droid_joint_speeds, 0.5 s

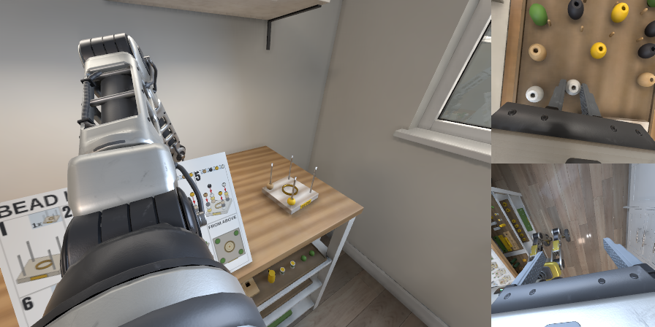R joints 6 138 21 91 -38 109 -163, 305 -351 446, 0 0 -100, 0 -100 0, 110. L joints 0 121 -77 93 -54 45 138, 34 643 30, -41 3 -91, 8 100 0, 27. Torso joints 367. Base. Head 62 30. Camera 83 80 466, 41 77 -50, 88 -47 0

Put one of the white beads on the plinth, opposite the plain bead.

[0.00, 0.00, 0.00, 0.00, 0.00, 0.00, 0.00, 0.00, 0.06, 0.38, 0.19, 0.20, -0.02, 0.20, -0.22, 0.89, 0.001, 0.000, 0.000, 0.000, 0.00, 0.00]
